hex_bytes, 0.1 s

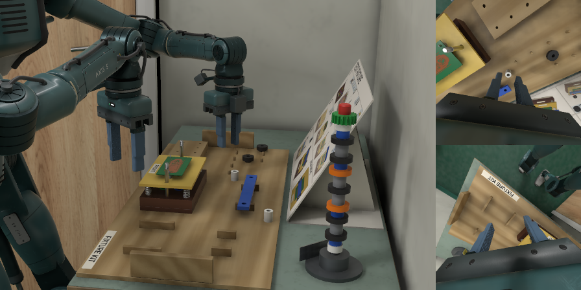R -164 392 1110, 1 100 0, -65 0 76, 64. L 27 455 1422, 0 100 0, 80 0 60, 28. Base. Camera 557, 0 31 95, 100 -1 0

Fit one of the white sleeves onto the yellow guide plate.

8517CF8278037F98416AA7BC810891800800800BEC800800800
